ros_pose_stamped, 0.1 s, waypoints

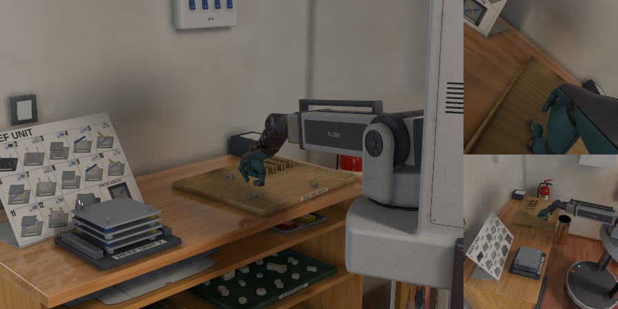R 592 -364 51, 0 0 -100, 88 -47 0, 11, tips 17 27 104, 17 69 106, 7 36 86, -8 31 78, -18 32 70. Base. Camera -170 1301 627, 43 -87 -25, -90 -44 -1
pose: {position: {x: 0.5916, y: -0.3643, z: 0.0507}, orientation: {x: 0.858, y: 0.514, z: 0.001, w: 0.002}}
gripper: {position: 0.0107}
thumb: {thumb_x: 0.0174, thumb_y: 0.0266, thumb_z: 0.1039}
index: {index_x: 0.0173, index_y: 0.0687, index_z: 0.1055}
middle: {middle_x: 0.0066, middle_y: 0.0359, middle_z: 0.0860}
ring: {ring_x: -0.0083, ring_y: 0.0313, ring_z: 0.0780}
little: {little_x: -0.0183, little_y: 0.0319, little_z: 0.0704}
base: {forward: 0.0000, left: 0.0000, turn_left: 0.000}

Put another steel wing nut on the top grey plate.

pose: {position: {x: 0.5853, y: -0.3785, z: 0.0327}, orientation: {x: 0.868, y: 0.497, z: 0.000, w: 0.005}}
gripper: {position: 0.0099}
thumb: {thumb_x: 0.0178, thumb_y: 0.0263, thumb_z: 0.1043}
index: {index_x: 0.0180, index_y: 0.0683, index_z: 0.1055}
middle: {middle_x: 0.0066, middle_y: 0.0361, middle_z: 0.0856}
ring: {ring_x: -0.0083, ring_y: 0.0312, ring_z: 0.0776}
little: {little_x: -0.0181, little_y: 0.0321, little_z: 0.0708}
base: {forward: 0.0002, left: -0.0001, turn_left: 0.000}
